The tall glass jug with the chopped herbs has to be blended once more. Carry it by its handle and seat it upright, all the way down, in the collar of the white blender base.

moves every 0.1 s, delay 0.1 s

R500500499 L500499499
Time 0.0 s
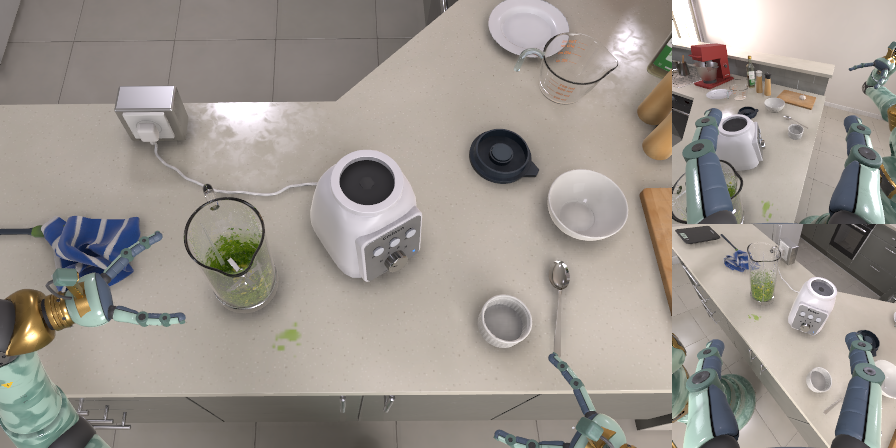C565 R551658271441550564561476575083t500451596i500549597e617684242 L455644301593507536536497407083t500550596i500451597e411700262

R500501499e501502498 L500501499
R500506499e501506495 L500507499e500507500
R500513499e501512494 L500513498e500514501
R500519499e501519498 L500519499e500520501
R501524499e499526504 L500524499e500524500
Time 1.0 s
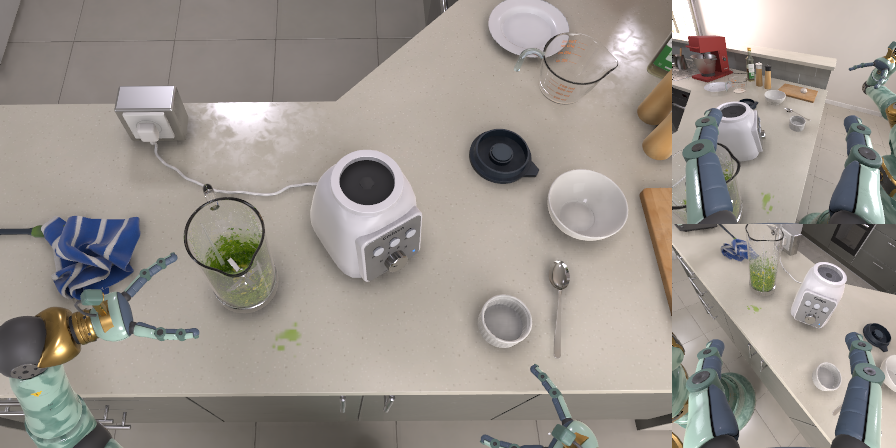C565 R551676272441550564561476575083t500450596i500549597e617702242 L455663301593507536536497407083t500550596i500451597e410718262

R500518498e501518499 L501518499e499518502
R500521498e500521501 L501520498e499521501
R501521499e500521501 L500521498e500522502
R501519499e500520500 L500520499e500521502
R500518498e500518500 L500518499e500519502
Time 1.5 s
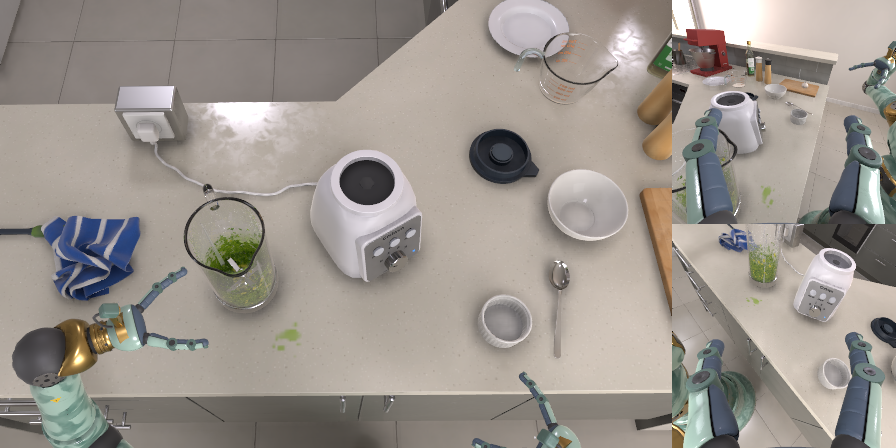C565 R551687272441550564562476575083t500450596i500549597e617713242 L455675301593507536536497407083t500550596i500451597e410730263

R500516498e501516500 L500515498e499517502
R500512498e502511493 L500511497e499513504
R500505498e502503492
hold
hold
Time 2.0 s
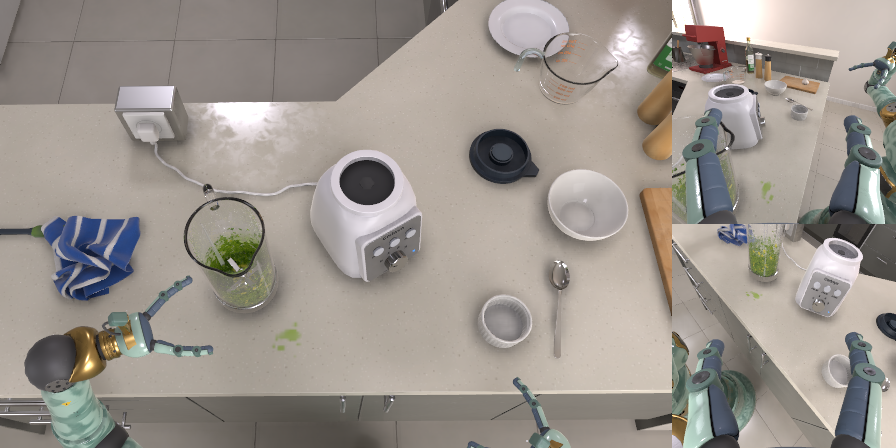C565 R551692271441550564562476575083t500450596i500549597e618718240 L455679301593507536536497407083t500550596i500451597e409735264

hold
hold
L489500505496499498500t500498500i500504500
L477501513491497497500t500488500i500512500
L468504520488496496500t500488500i500512500
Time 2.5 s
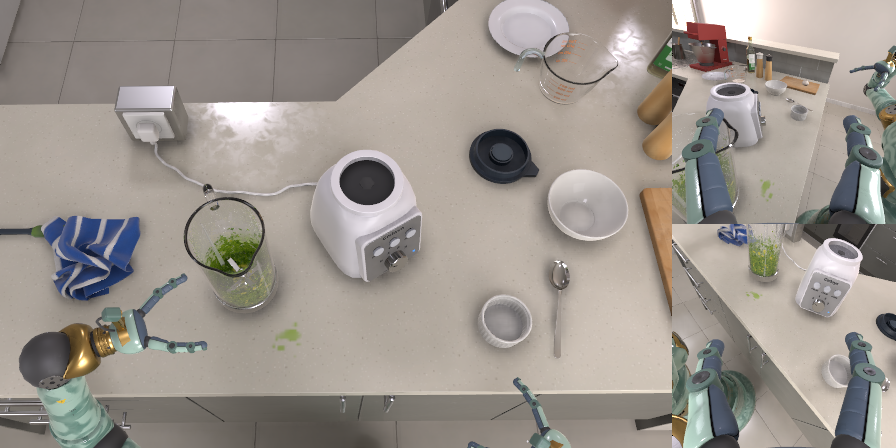C565 R551692271441550564561476575083t500450596i500549597e618718240 L450680304592507538538490408079t500546597i500456597e409734264

L462507524485495494500t500490500i500509500
L461512527484494494500t500493501i500513501
L462517529484494494500t500502500i500502500
L466522530484495494500t500502499
L471526531484495495500t500501499
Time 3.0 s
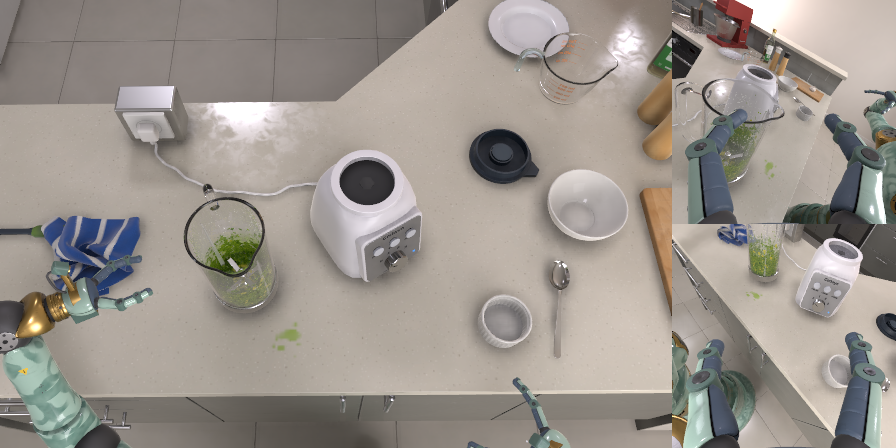C565 R551692271441550564561476575083t500450596i500549597e618718240 L429688320589510544544459420060t500537597i500467597e408731263

L477529532484494495500t500493500i500511499
L482532533485494494500t500481499i500529494
L489535534485495494500t500499500i500497500
L497536534486495495500t500506499
L504536534487495495500t500510500
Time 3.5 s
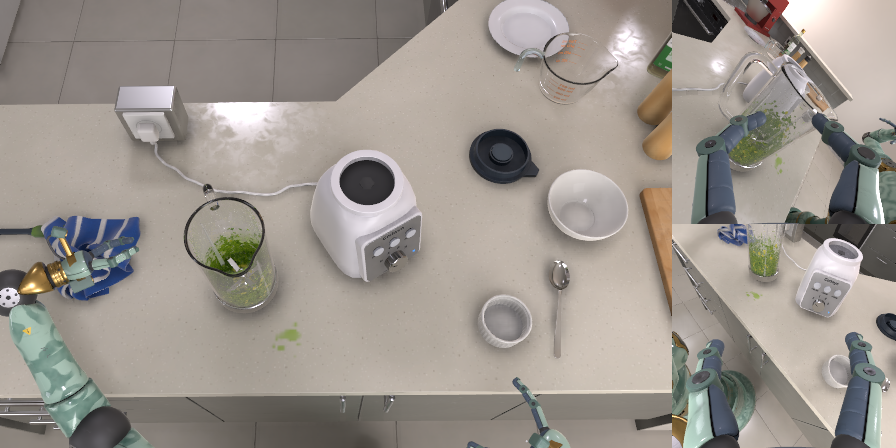C565 R551692271441550564561476575083t500450596i500549597e618718240 L421705338586514549545435438040t500528597i500478597e411730269

L509535532487496495500
L513530528489496496500t500501500
L514525523492497498500
L512518516494498498500
L510512510496499498500
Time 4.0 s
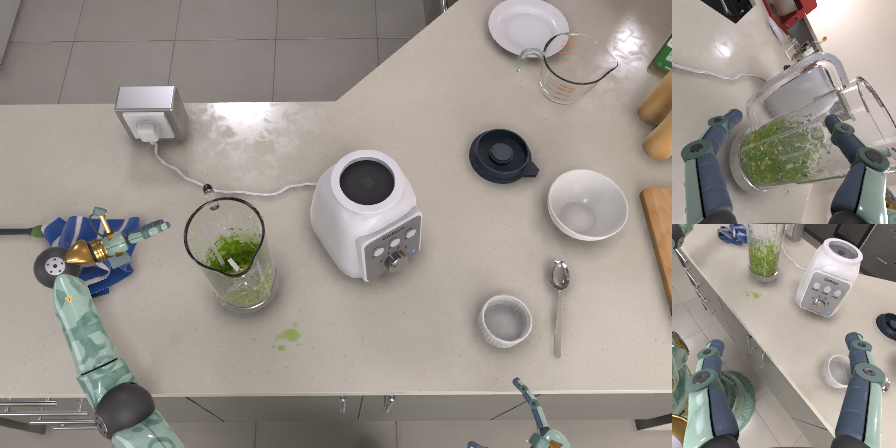C565 R551692272441550564561476575083t500450596i500549597e618718240 L427723354584518552543421457059t500535596i500465597e419732278

L505506505498499499500
hold
hold
L501499498
hold
hold
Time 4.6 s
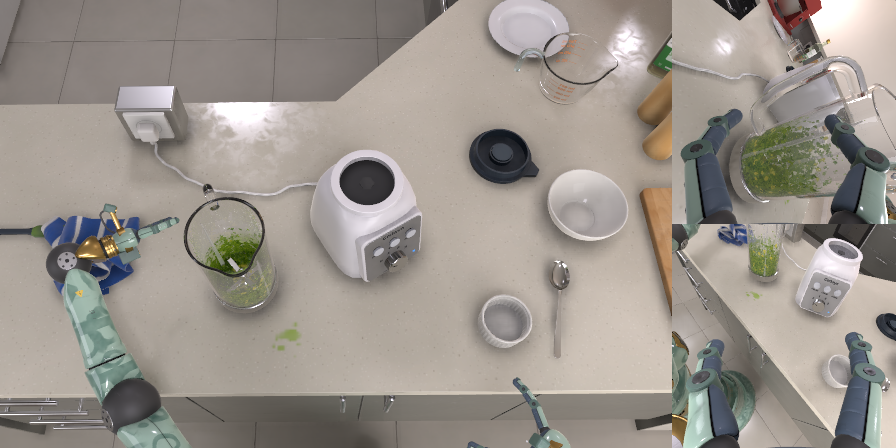C565 R551692271441550564561476575083t500450596i500549597e618718240 L428724356584518552543419459059t500535596i500465597e420732279

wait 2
L500499497
L500498497
hold
L501499498
hold
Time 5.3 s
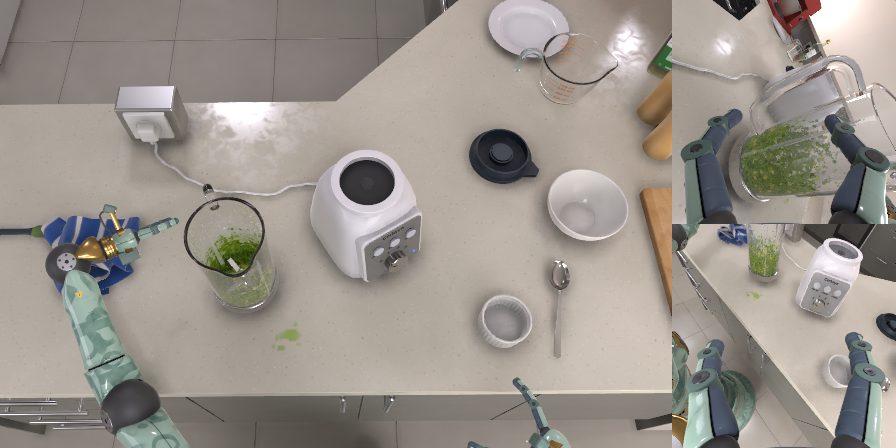C565 R551692271441550564561476575083t500450596i500549597e618718240 L428724356584518552543419459059t500535596i500465597e420733279

hold
L513499507
L527500516
L534500520
L535499520
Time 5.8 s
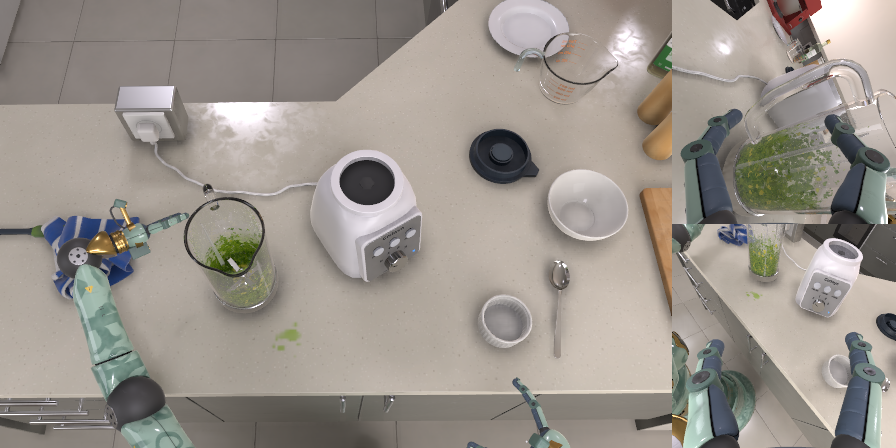C565 R551692271441550564561476575083t500450596i500549597e618718240 L434724359584518552543419459059t500535596i500465597e422733281

L531499518
L525499514
L520499511
L517499508
L513499506
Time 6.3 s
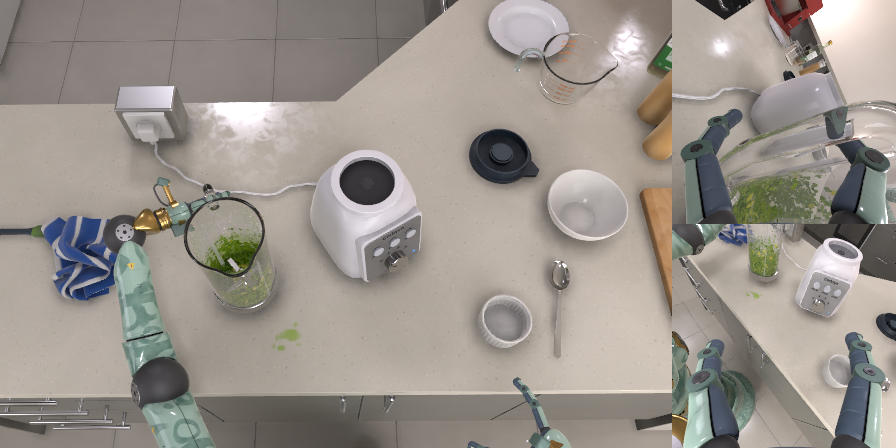C565 R551693271441550564561476575083t500450596i500549597e618718240 L450724369584518552543420459059t500535596i500465597e431732288

L510499504
hold
hold
L500500499
hold
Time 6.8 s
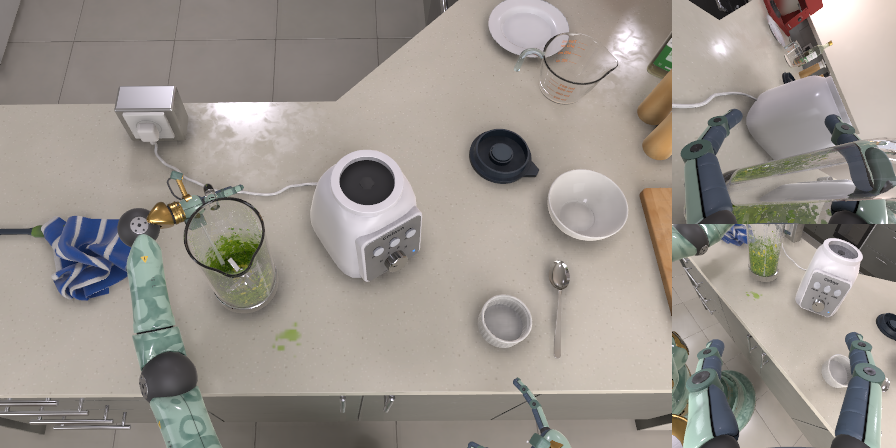C565 R551692271441550564561476575083t500450596i500549597e618718241 L454724372583518552543420459059t500535596i500465597e434731289

hold
L501499497
L502499496
L501499496
hold
hold
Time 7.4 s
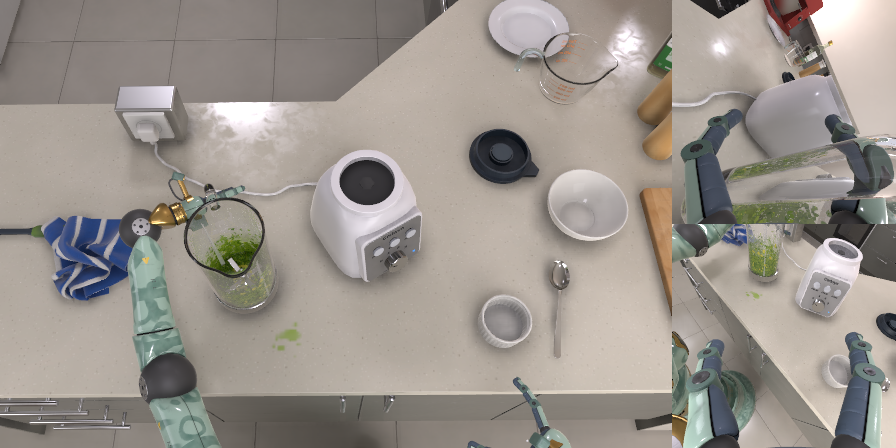C565 R551693272441550564561476575083t500450596i500549597e618718240 L455724371583518552543419459059t500535596i500465597e433732289

hold
Lt500486500i500512500
Lt500475501i500524500
Lt500471496
Lt500469486
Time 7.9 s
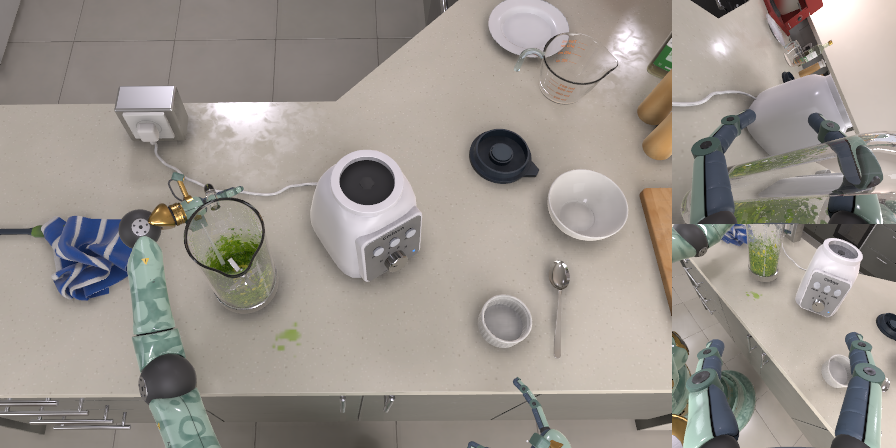C565 R551692271441550564561476575083t500450596i500549597e618718240 L455724371584518552543419459020t500513597i500483598e433732289

Lt500471476
Lt500477471i500503499
Lt500487468i500504498
Lt500492474i500505498
Li500506498
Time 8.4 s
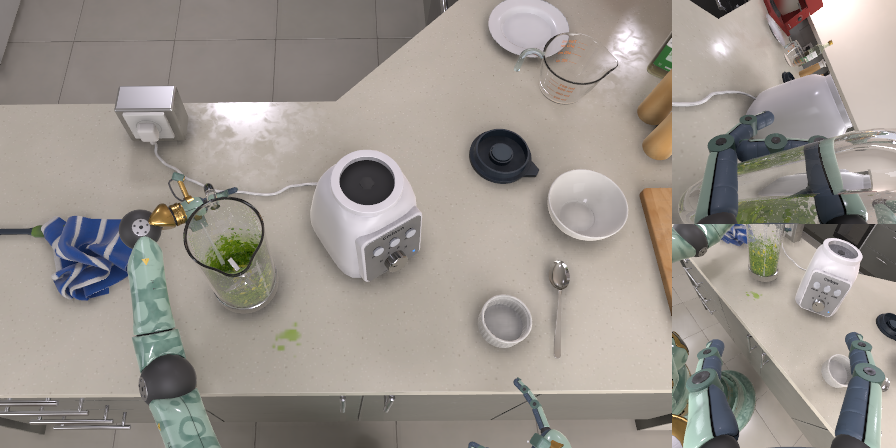C565 R551693271441550564562476575083t500450596i500549597e618718241 L455724371583518552543420459000t500481563i500488596e433732289

Li500507499
Li500510499
Li500513499
L500499498499500500500
L500498498496500498500i500504500
L500497499493500496500i500504499
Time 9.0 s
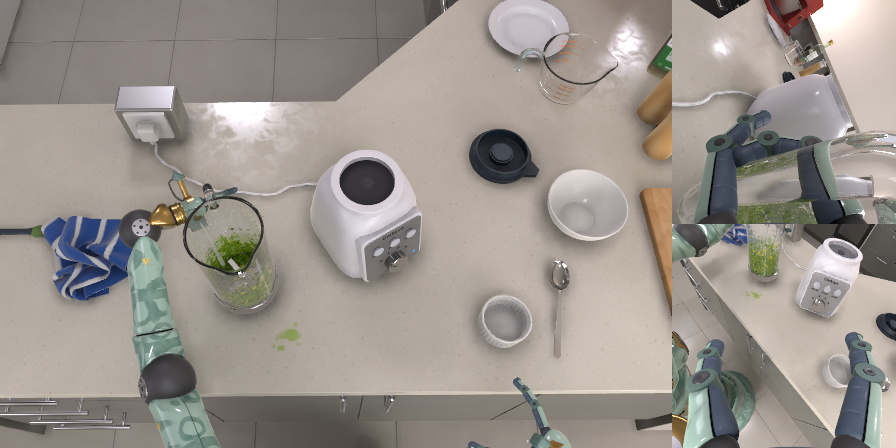C565 R551693271441550564561476575083t500450596i500549597e618718241 L455724371583519552544420459000t500480563i500485598e433732289

L500494499494500497500i500506498
Li500510497
Li500512498
hold
L501499498500500500500i500510499
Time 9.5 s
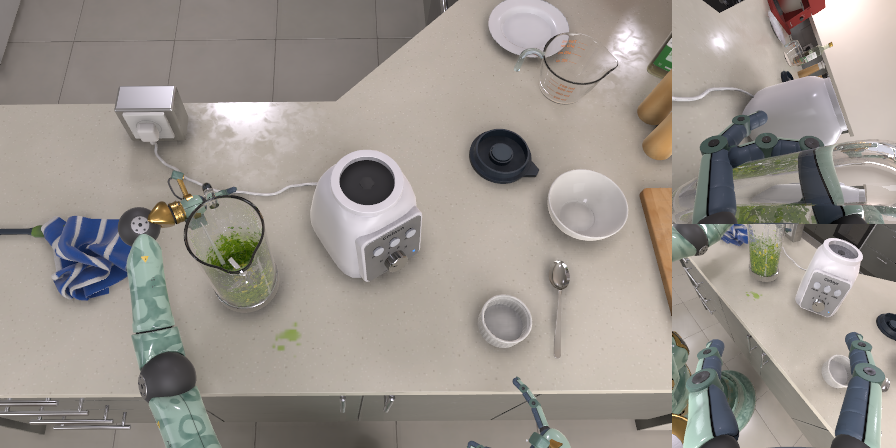C565 R551692272441550564561476575083t500450596i500549597e618718240 L455724371584519551541416464000t500478562i500483597e433732289

hold
hold
hold
hold
L499493497495500499500
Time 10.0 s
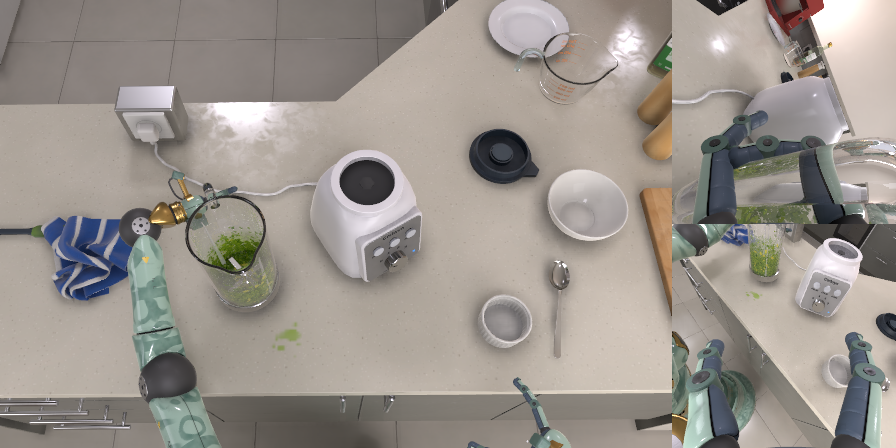C565 R551692271441550564561476575083t500450596i500549597e618718240 L455724371584518552542417462000t500479561i500484597e433732289

L499486496493501498500
L500478496
L501474496495500498500
L501475496i500512498
L500477496
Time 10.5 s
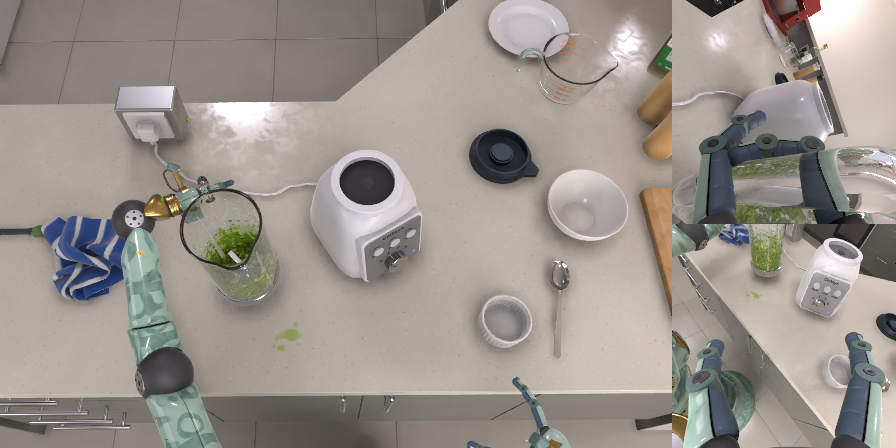C565 R551692272441550564561476575083t500450596i500549597e618718240 L455715371584518551540416464000t500478562i500482597e433726290

L500485496
L501493497
hold
hold
L501497497495500500500
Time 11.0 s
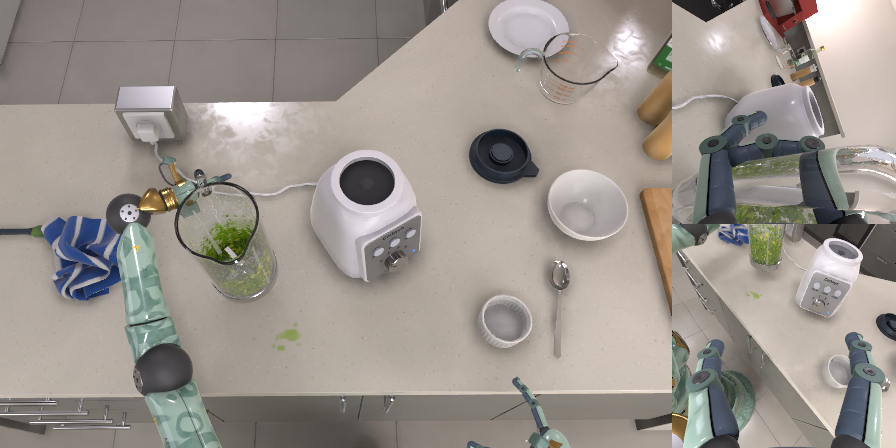C565 R551692272441550564561476575083t500450596i500549597e618718240 L454711371584518551540416464000t500478562i500483596e433724291

hold
hold
hold
hold
hold
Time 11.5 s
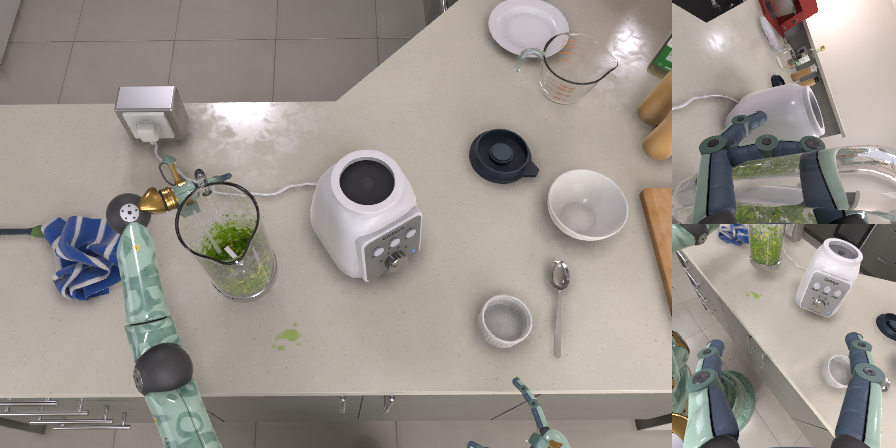C565 R551692272441550564561476575083t500450596i500549597e618718240 L454711371584518551540416464000t500478562i500483596e433724291

hold
hold
hold
hold
hold
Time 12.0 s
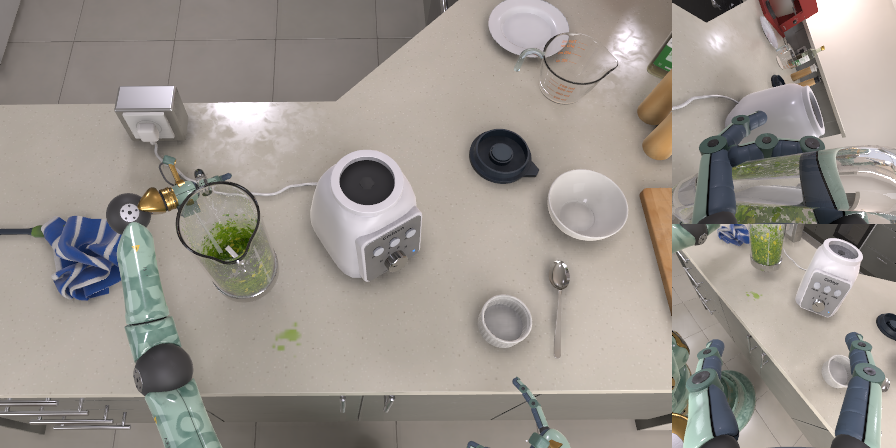C565 R551692272441550564561476575083t500450596i500549597e618718240 L454711371584518551540416464000t500478562i500483596e433724291

hold
hold
hold
hold
hold
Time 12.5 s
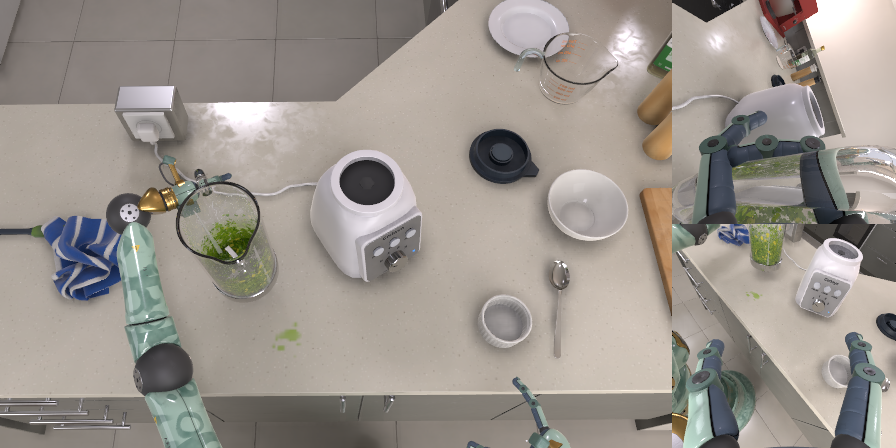C565 R551692272441550564561476575083t500450596i500549597e618718240 L454711371584518551540416464000t500478562i500483596e433724291

hold
hold
hold
hold
hold
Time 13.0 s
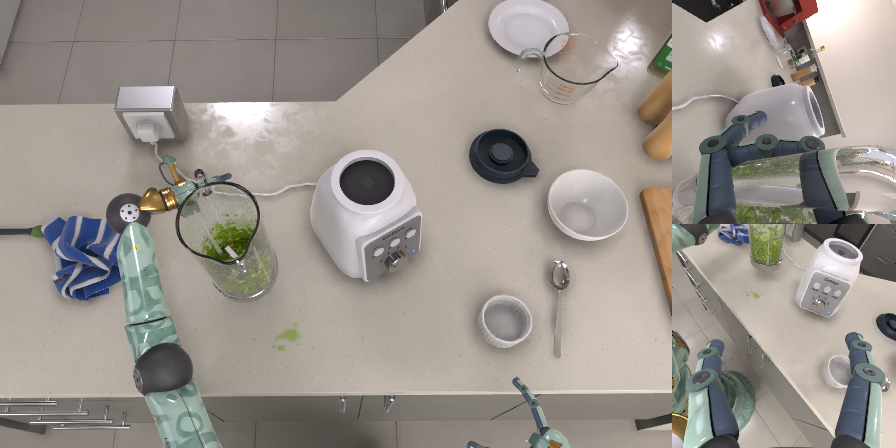C565 R551692272441550564561476575083t500450596i500549597e618718240 L454711371584518551540416464000t500478562i500483596e433724291

hold
hold
hold
hold
hold
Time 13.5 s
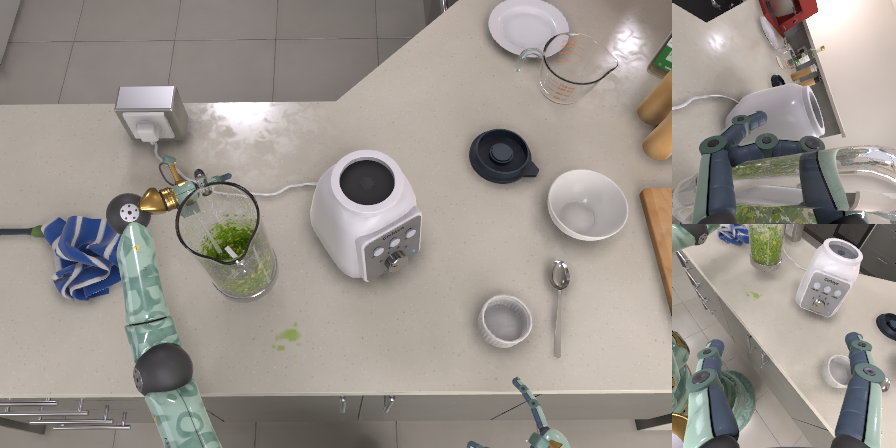C565 R551692272441550564561476575083t500450596i500549597e618718240 L454711371584518551540416464000t500478562i500483596e433724291

hold
hold
hold
hold
hold
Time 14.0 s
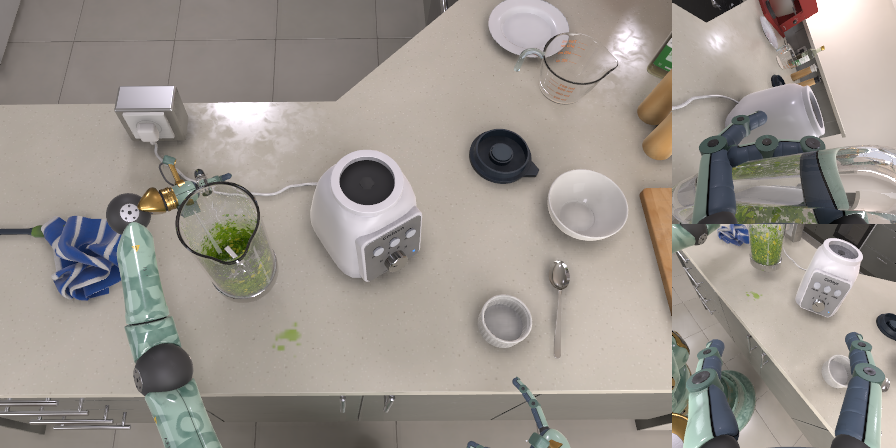C565 R551692272441550564561476575083t500450596i500549597e618718240 L454711371584518551540416464000t500478562i500483596e433724291

hold
hold
hold
hold
hold
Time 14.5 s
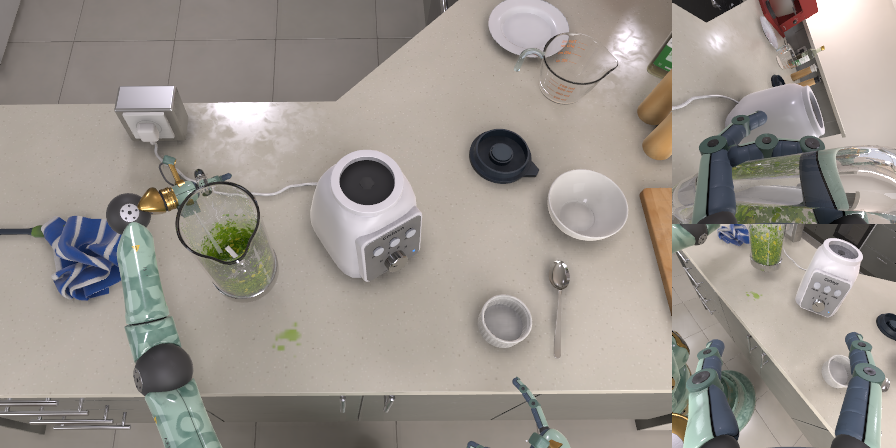C565 R551692272441550564561476575083t500450596i500549597e618718240 L454711371584518551540416464000t500478562i500483596e433724291

hold
hold
hold
hold
hold
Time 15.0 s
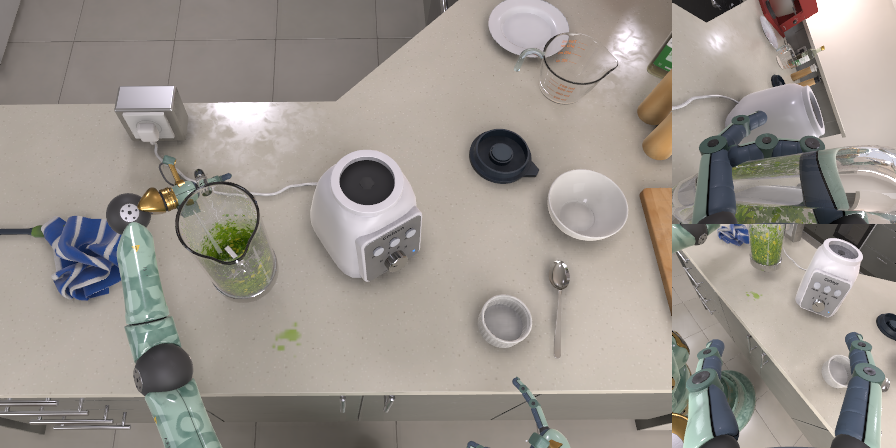C565 R551693272441550564561476575083t500450596i500549597e618718240 L454711371584518551540416464000t500478562i500483596e433724291

hold
hold
hold
hold
hold
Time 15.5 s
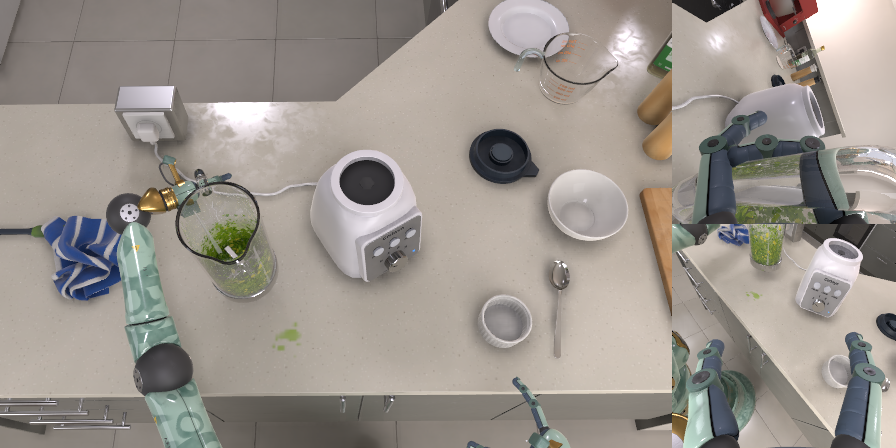C565 R551692272441550564561476575083t500450596i500549597e618718240 L454711371584518551540416464000t500478562i500483596e433724291

hold
hold
hold
hold
hold
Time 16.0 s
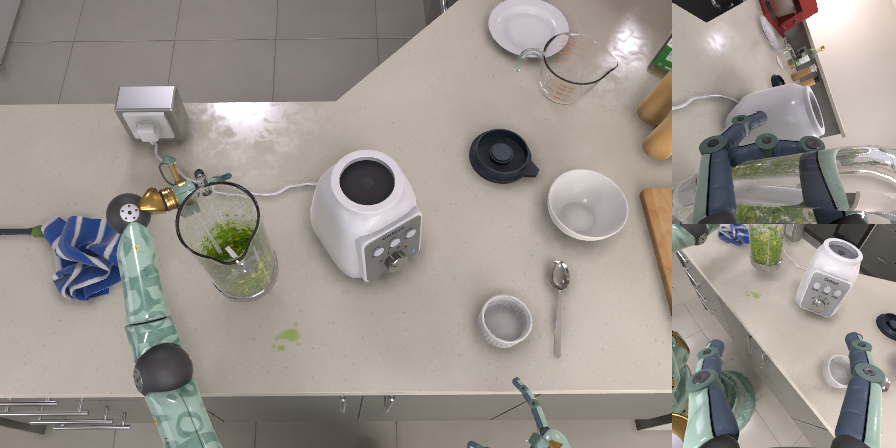C565 R551693272441550564561476575083t500450596i500549597e618718240 L454711371584518551540416464000t500478562i500483596e433724291

hold
hold
hold
hold
hold
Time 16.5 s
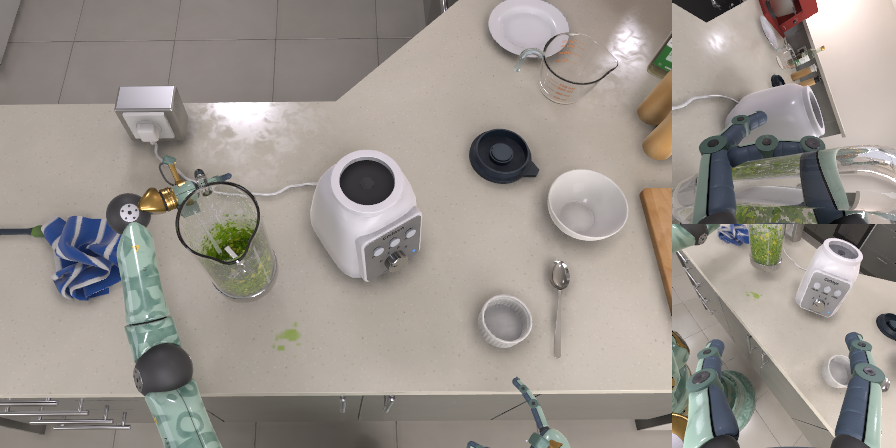C565 R551693272441550564561476575083t500450596i500549597e618718240 L454711371584518551540416464000t500478562i500483596e433724291

hold
hold
hold
hold
hold
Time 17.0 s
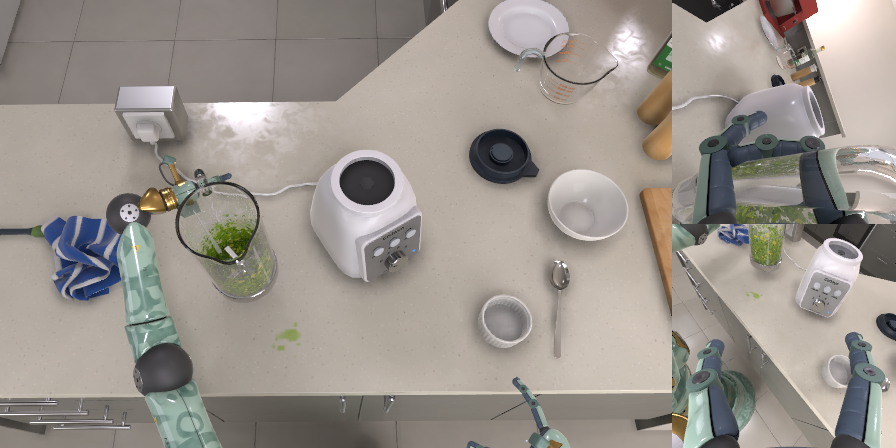C565 R551692272441550564561476575083t500450596i500549597e618718240 L454711371584518551540416464000t500478562i500483596e433724291

hold
hold
hold
hold
hold
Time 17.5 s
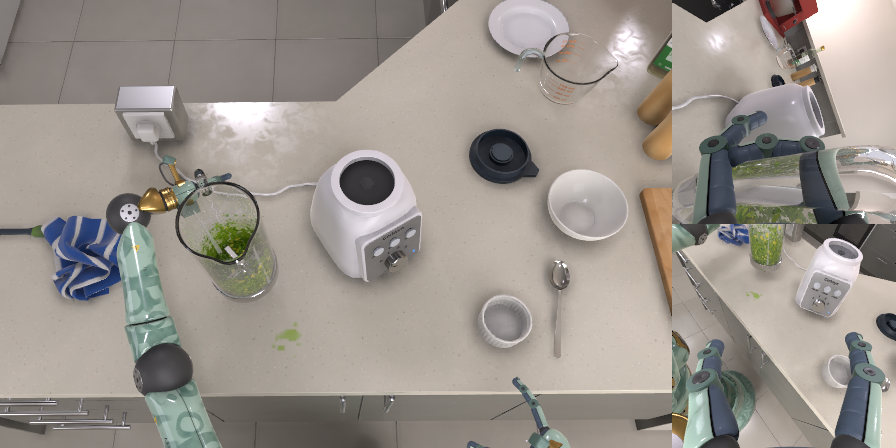C565 R551693272441550564561476575083t500450596i500549597e618718240 L454711371584518551540416464000t500478562i500483596e433724291

hold
hold
hold
hold
hold
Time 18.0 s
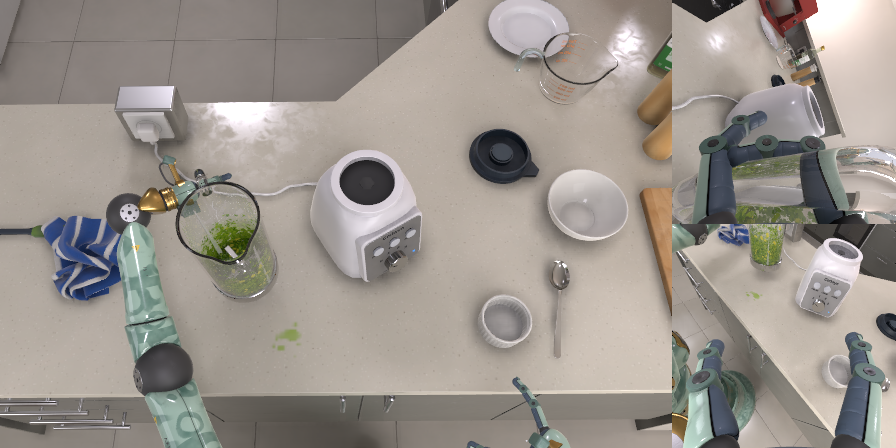C565 R551693272441550564561476575083t500450596i500549597e618718240 L454711371584518551540416464000t500478562i500483596e433724291

hold
hold
hold
hold
hold
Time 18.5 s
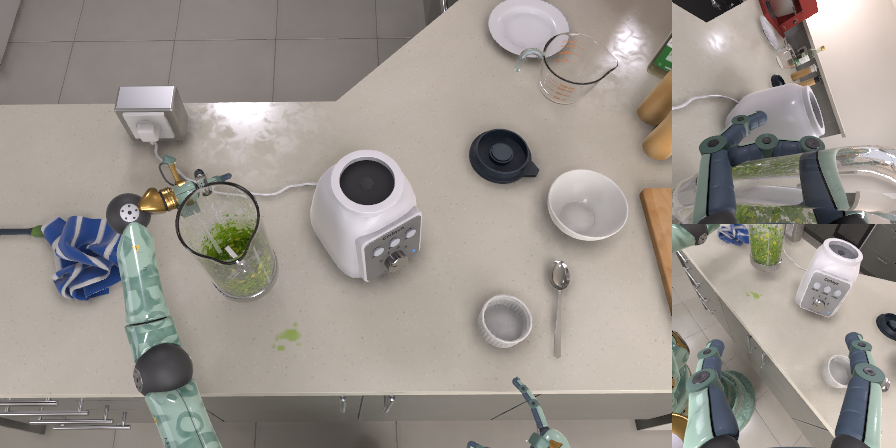C565 R551693272441550564561476575083t500450596i500549597e618718240 L454711371584518551540416464000t500478562i500483596e433724291

hold
hold
L500494496495499499500
L499491496495498499500
L499487496495497500500
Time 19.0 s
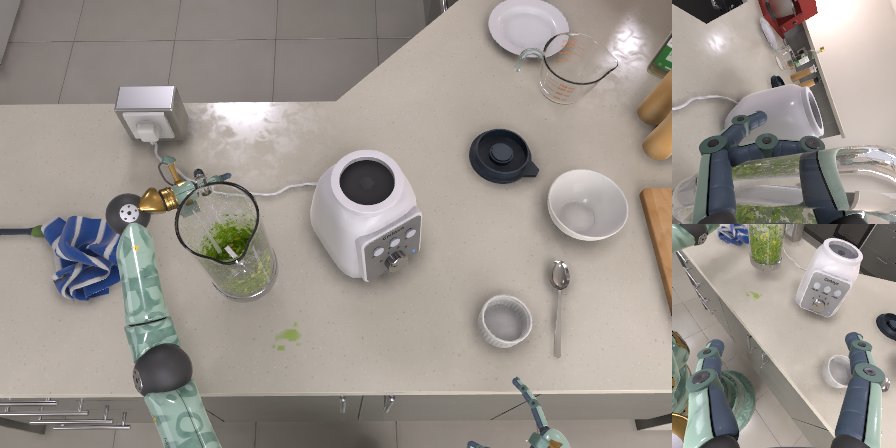C565 R551693272441550564561476575083t500450596i500549597e618718240 L454710371583518552540416465000t500478562i500483596e433724290

L499482497495495500500
L499477497495493499500
L499473497494492499500
L500469497494490499500
L502465498495488499500
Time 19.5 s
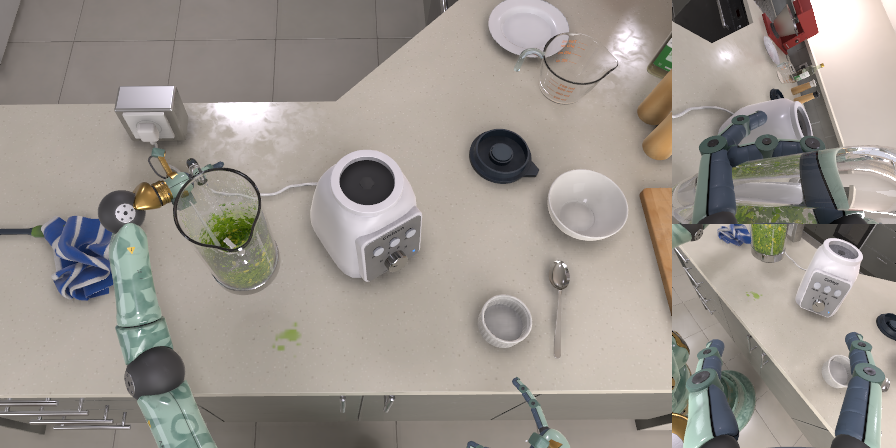C565 R551692272441550564561476575083t500450596i500549597e618718240 L453698371575518563545416471000t500478562i500483596e430721289

L504461499495487498500
L506459500495485498500
L510458501495484498500
L514459502495483498500
L519463503495482498500
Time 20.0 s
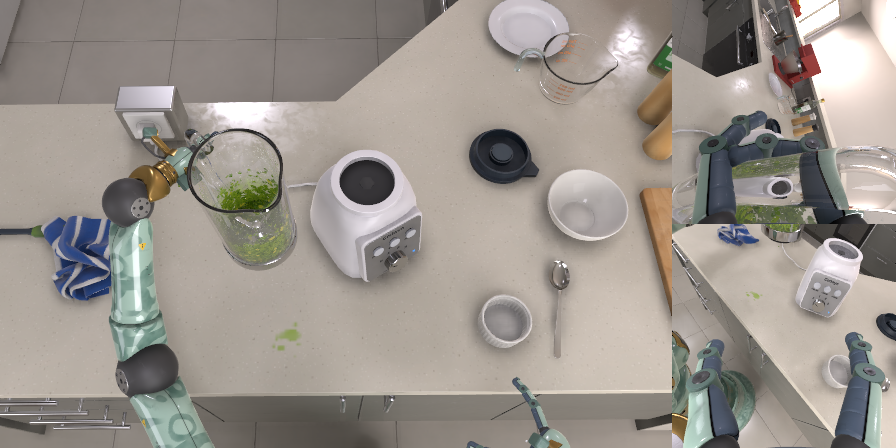C565 R551692272441550564561476575083t500450596i500549597e618718240 L457678373555518582551416484000t500478562i500483596e432711289

L524467503496482499500
L528473504496482500500
L531478504497482500500
L533484504497483500500
L533488503497485499500
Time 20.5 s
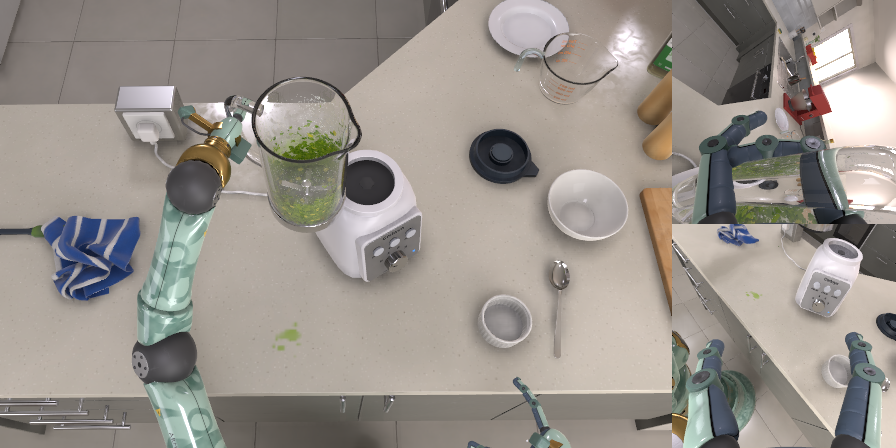C565 R551693272441550564561476575083t500450596i500549597e618718240 L473665377524518595559419501000t500478562i500483596e443699292

L530492503498487499500
L528496502498488500500
L525499501498489500500
L521500500498491499500
L517501499498494499500
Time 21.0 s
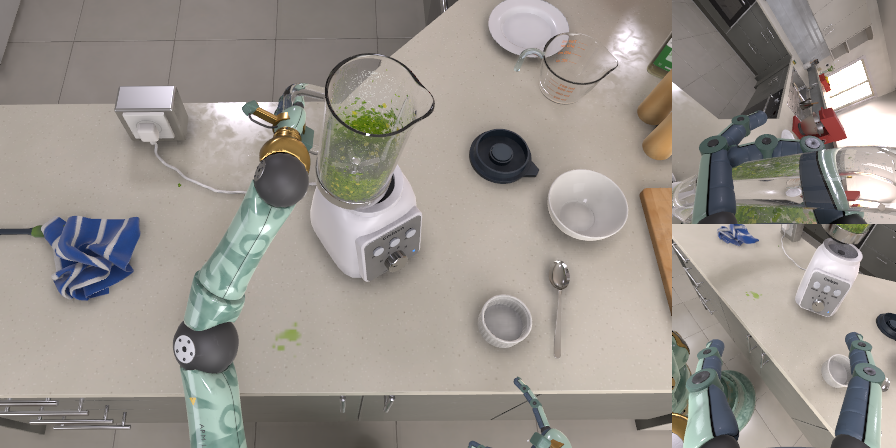C565 R551693272441550564562476575083t500450596i500549597e618718240 L488664380502517599563423512000t500478562i500483596e458694294

L513501499497495497500
L508501498496496495500
L505500497497498496500
L501499497498499496500
L499498497497499495500
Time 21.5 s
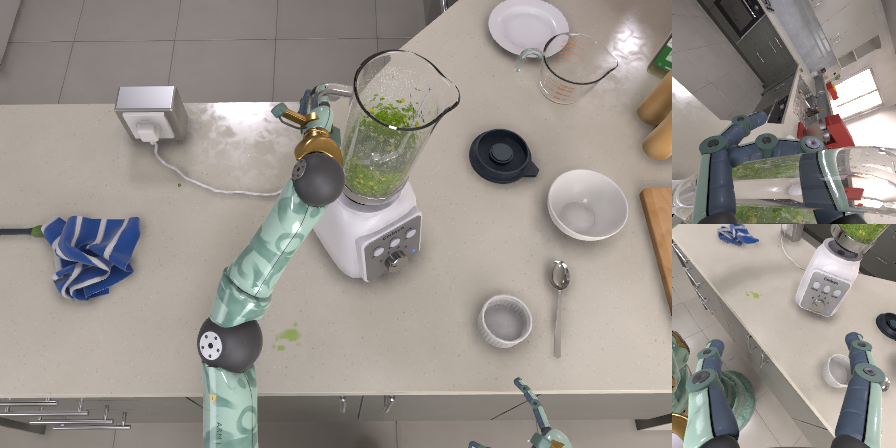C565 R551693272441550564562476575083t500450596i500549597e618717240 L493666381495518598563424517000t500478562i500483596e464693294

hold
L499497496498500495500
hold
hold
hold
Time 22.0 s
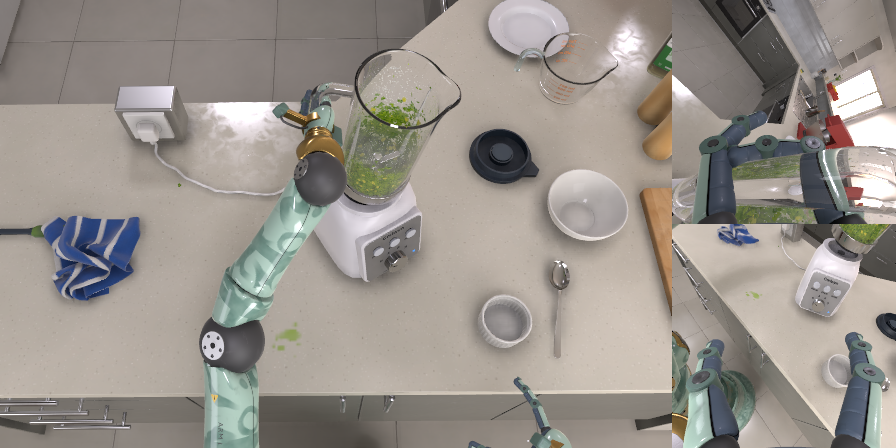C565 R551693272441550564561476575083t500450596i500549597e618717240 L493666381495518598562423517000t500478562i500483596e464692294

hold
L497497496498500495500
L496497495
hold
hold
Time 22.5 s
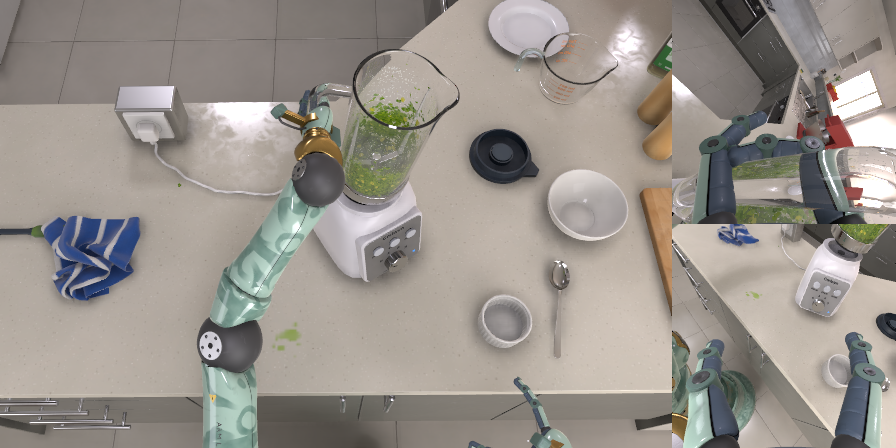C565 R551693272441550564561476575083t500450596i500549597e618717240 L492666380495518598562423517000t500478562i500483596e464693294

hold
hold
hold
hold
hold
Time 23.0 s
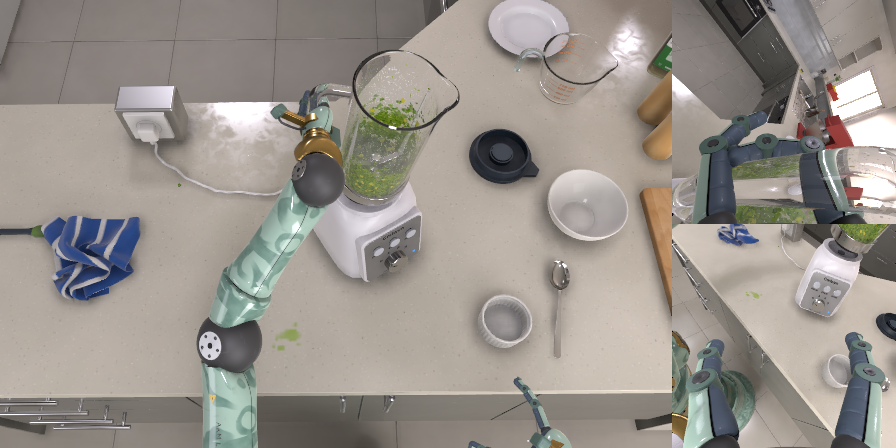C565 R551693272441550564561476575083t500450596i500549597e618718240 L493666380495518598562423517000t500478562i500483596e464693294

hold
hold
hold
hold
hold
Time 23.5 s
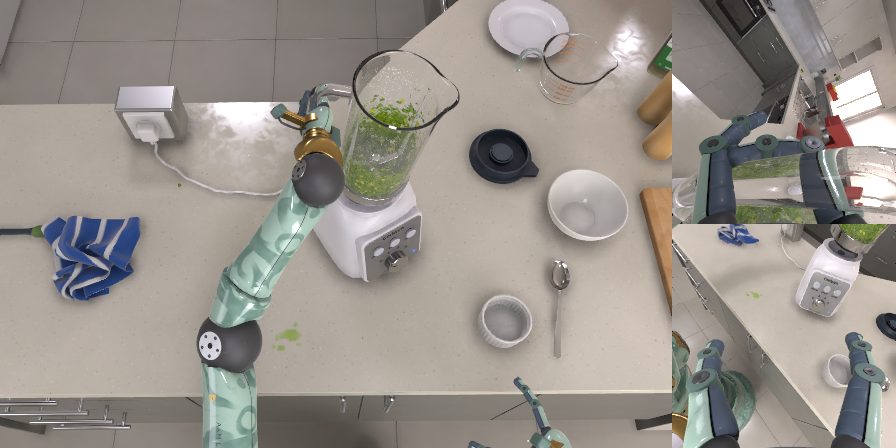C565 R551693272441550564562476575083t500450596i500549597e618717240 L493666380495518598562423517000t500478562i500483596e464693294

hold
hold
hold
L496498497498500499500
L495499497498500502500
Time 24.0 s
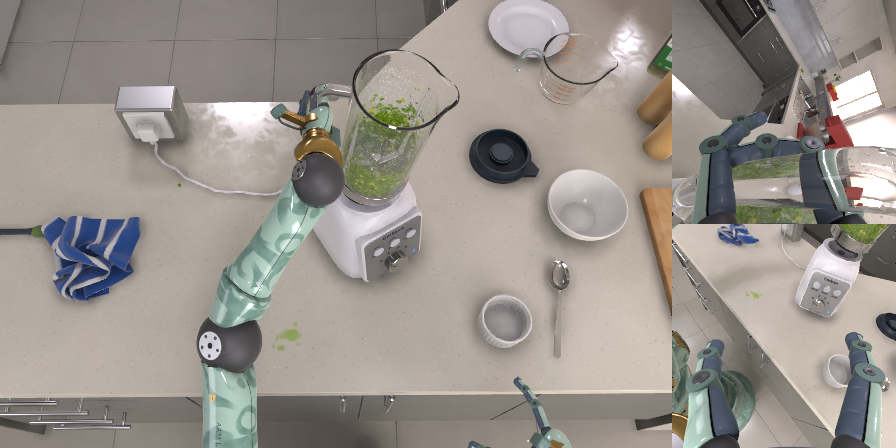C565 R551693272441550564562476575083t500450596i500549597e618717240 L493666380495518598562424517000t500478562i500483596e464693294

L496500497
L498501497
L500502496498500496500
L500502496
L502500496
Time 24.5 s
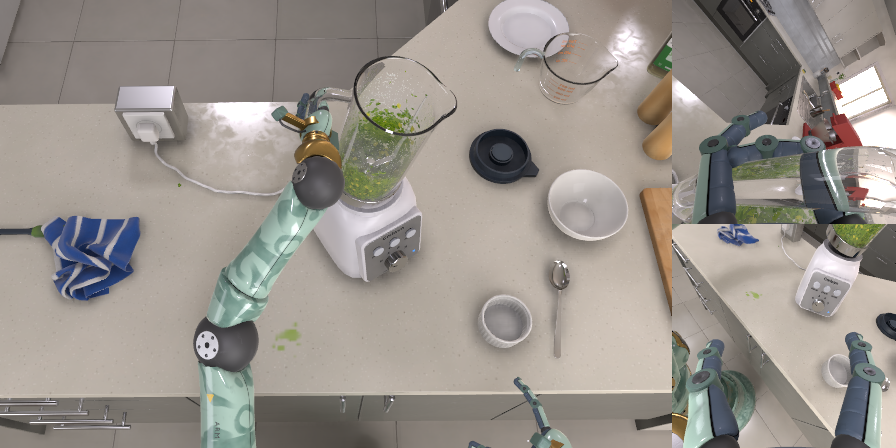C565 R551693272441550564562476575083t500450596i500549597e618718240 L492668380494518598566427517000t500478562i500483596e462694295

L504499496e504497498
Re501501500 L503500497498500494500e501497498
L498502497497500493500
L494505498497500491500e497503498
L490507500496500489500e495505498
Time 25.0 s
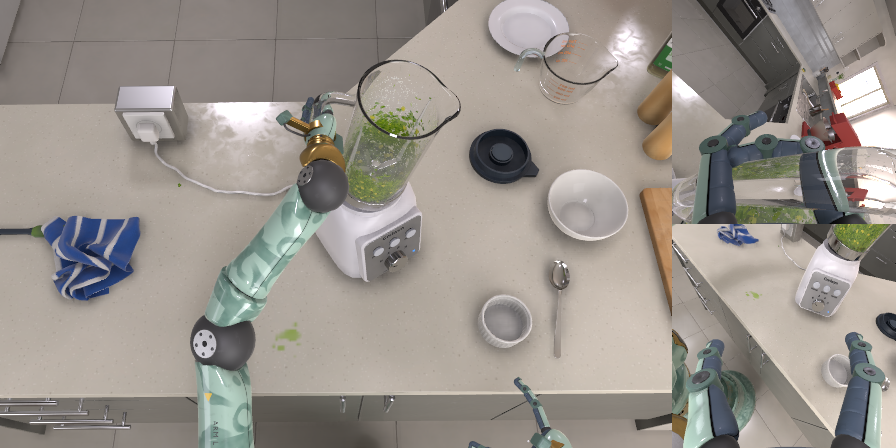C565 R551693272441550564562476575083t500450596i500549597e618717240 L493670380495519598564425518000t500478562i500483596e461694295

L488506500496500489500e495506499
Re500501504 L488506499496500489500e495506499
L489506499496500490500e496505499
L490504500496500492500e498503499
L493502499e499502500
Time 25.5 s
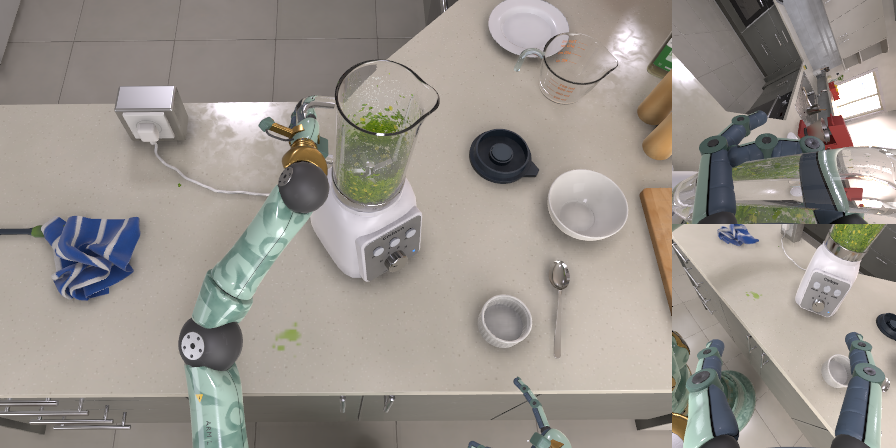C565 R551692272441550564562477575083t500450596i500549597e618718240 L487676382498523597555419520000t500478562i500483596e456697295

Re501500500 L496501498497500495500e500502500
Le501501500
L498499497
hold
hold
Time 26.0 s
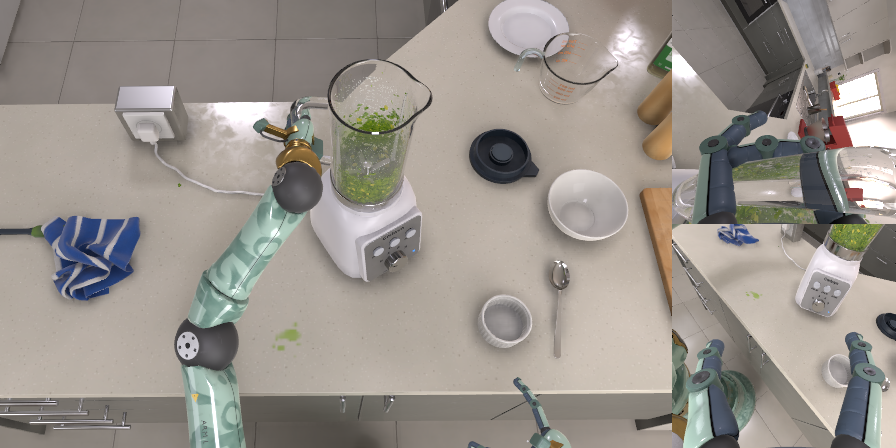C565 R551693272441550564562476575083t500450596i500549597e618718240 L487677382498524597553418521000t500478562i500483596e455698296

hold
hold
hold
hold
hold
